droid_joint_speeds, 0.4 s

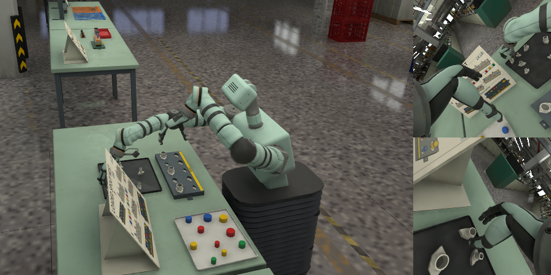R joints 111 26 -80 37 110 -63 26, 762 -20 61, -1 0 -100, 89 47 0, 45, tips 13 10 105, 18 68 105, 4 68 105. L joints 131 66 -64 104 131 -122 109, 522 122 302, 0 0 -100, -100 0 0, 81, tips 13 10 103, 18 -89 104, 3 -90 105. Torso joints 117. Base. Camera 909 1564 1056, -31 -84 -44, -95 32 4

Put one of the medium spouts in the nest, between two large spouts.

[0.00, 0.04, -0.02, 0.08, -0.02, 0.01, 0.05, 0.44, 0.000, 0.000, 0.000, 0.000, 0.000, 0.000, 0.000, 0.000, 0.000, 0.00, 0.00, 0.00, 0.00, 0.00, 0.00, 0.00, 0.00, 0.000, 0.000, 0.000, 0.000, 0.000, 0.000, 0.000, 0.000, 0.000, 0.000, 0.000, 0.000, 0.000]
